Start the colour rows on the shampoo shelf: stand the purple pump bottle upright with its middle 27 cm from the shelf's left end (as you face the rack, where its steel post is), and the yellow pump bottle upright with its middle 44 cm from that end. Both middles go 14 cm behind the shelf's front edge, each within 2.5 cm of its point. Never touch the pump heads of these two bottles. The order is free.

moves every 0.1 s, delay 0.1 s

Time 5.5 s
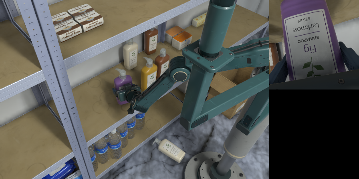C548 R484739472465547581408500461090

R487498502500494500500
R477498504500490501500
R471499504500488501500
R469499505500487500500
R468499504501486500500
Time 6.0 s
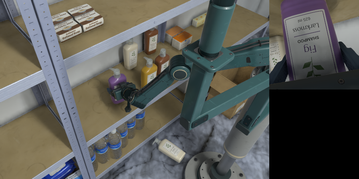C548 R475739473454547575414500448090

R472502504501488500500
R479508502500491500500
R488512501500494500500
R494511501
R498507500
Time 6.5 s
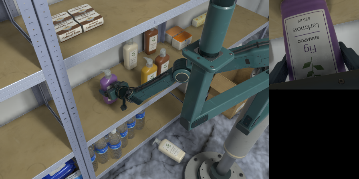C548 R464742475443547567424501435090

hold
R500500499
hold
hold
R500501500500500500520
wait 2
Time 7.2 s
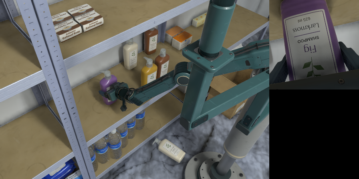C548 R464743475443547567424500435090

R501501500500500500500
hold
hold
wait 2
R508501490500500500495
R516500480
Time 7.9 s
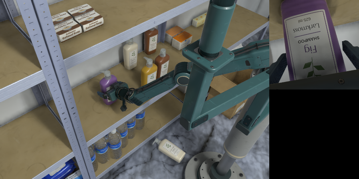C548 R464744475442547567424500435110

R524499471
R530500469
R538501473
R546501484500501500500
R551500499500502500500
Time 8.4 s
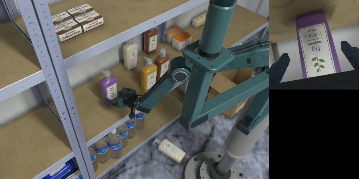C548 R476744462442547567424500435105

R552500511500502500500
R553500518500503500500
R553501520
R553500520500502499500
R553500520500502499500
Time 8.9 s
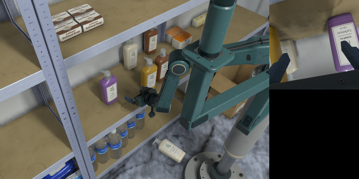C548 R502743467444547568422499437105

R552500520501502500500
R550501519501502500500
R542501516500502500500
R532500513500502500500
R520500508
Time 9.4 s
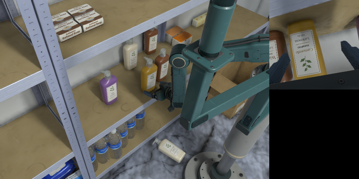C548 R527743477446547570421500439105

R509500503
hold
hold
R498500502
R493500509
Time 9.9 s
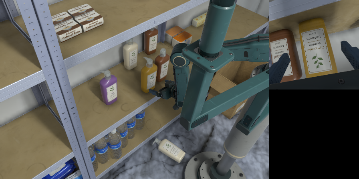C548 R532744479447547571420500440105

R487500519
R481500528
R477500532
R476499531500499500500
R480499528
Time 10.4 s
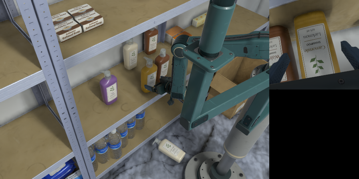C548 R525744489447547571420500440105

R485500522
R489500516
R494500508
R497500503
hold
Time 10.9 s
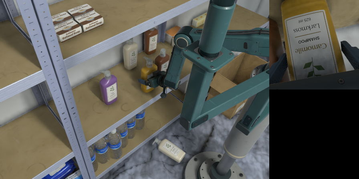C548 R518744499447547571420500440105

hold
R501500500
hold
hold
hold
R501500500
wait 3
R500500500500500500460
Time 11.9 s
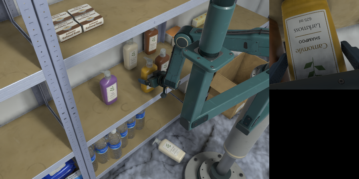C548 R518744499447547570420500440105

R500500500500500500460
R500500500500500500460
hold
R500500500500500500460
R500500500500500500490
R500497500500500500490
R500492500500500500490
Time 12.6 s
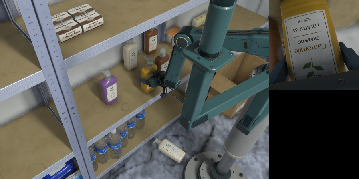C548 R518744499447547570420500440090

R500487500
R498484501
R499487500
hold
hold
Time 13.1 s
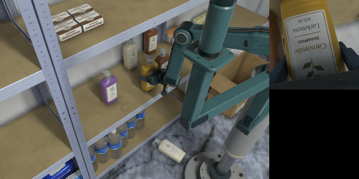C548 R518739499447547570420500440090

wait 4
R499498500
hold
hold
R500499500
hold
R498499501
R487499503500499500500
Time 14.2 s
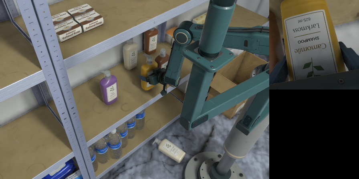C548 R518739499447547570420500440090

R473498505500498500500
R461498507500497501500
R457499507500497501500
R462504507500497500500
R471508505500497500500
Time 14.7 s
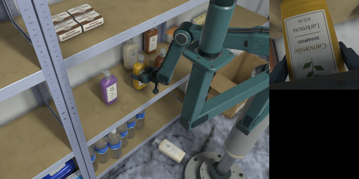C548 R504739501444547569422500437090

R484511502
R494510500
R499506499
R500501500
hold
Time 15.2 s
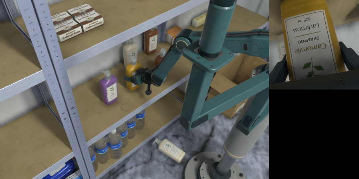C548 R496744502443547567424500435090

hold
R500501500500500500520
hold
hold
hold
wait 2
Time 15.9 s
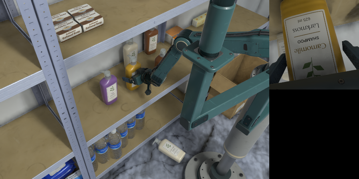C548 R496744503443547567424500435110

R505499495
R513497485
R521494474
R528492465
R532490461
R533490461
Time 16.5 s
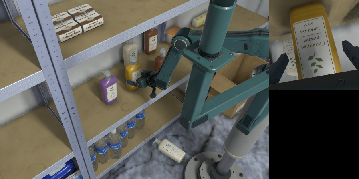C548 R504742493443547567424500435110

R529491465
R522493473
R513496483
R507499493
R502500498
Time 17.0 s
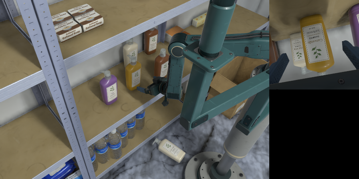C548 R516738478443547567424500435110

hold
hold
hold
hold
hold
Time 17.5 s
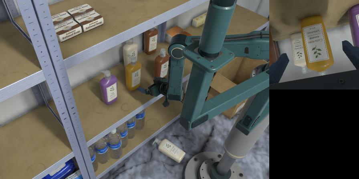C548 R517738478443547567424500435110

hold
hold
hold
hold
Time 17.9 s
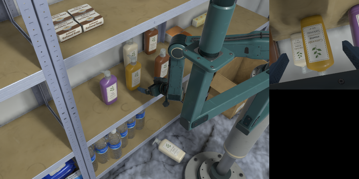C548 R517738478443547567424500435110

hold
hold
hold
hold
hold
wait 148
done
